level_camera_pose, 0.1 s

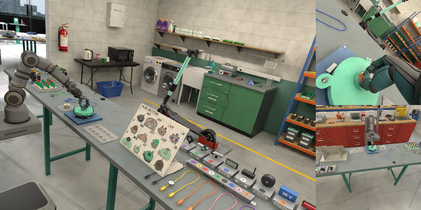R -483 687 1608, 1 100 0, 78 -1 62, 13, tips 12 25 104, 18 50 104, 4 51 104. Base. Camera 773, 5 34 94, 99 -15 0
R379672652501600500578499562013t500500500i500500500m500500500 B500500500

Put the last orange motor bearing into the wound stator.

R379671652501600500578499563000t501507499m500501501
